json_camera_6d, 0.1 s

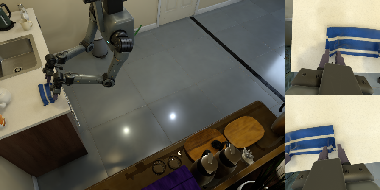R -792 -131 1708, -39 69 61, -48 -71 51, 33. L -697 12 1623, -41 65 64, -35 -76 55, 24. Base. Camera 2276, 2 -59 -81
{"right": {"position": [-0.792, -0.131, 1.708], "rotation": [-0.785, 0.097, -0.612, -0.483, -0.714, 0.506], "gripper": 0.033}, "left": {"position": [-0.697, 0.012, 1.623], "rotation": [-0.843, 0.000, -0.538, -0.352, -0.757, 0.551], "gripper": 0.024}, "base": [0.000, 0.000, 0.000]}

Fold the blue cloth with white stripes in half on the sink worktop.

{"right": {"position": [-0.792, -0.131, 1.708], "rotation": [-0.785, 0.097, -0.612, -0.483, -0.715, 0.506], "gripper": 0.033}, "left": {"position": [-0.697, 0.018, 1.633], "rotation": [-0.856, -0.031, -0.517, -0.311, -0.768, 0.560], "gripper": 0.024}, "base": [0.000, 0.000, 0.000]}
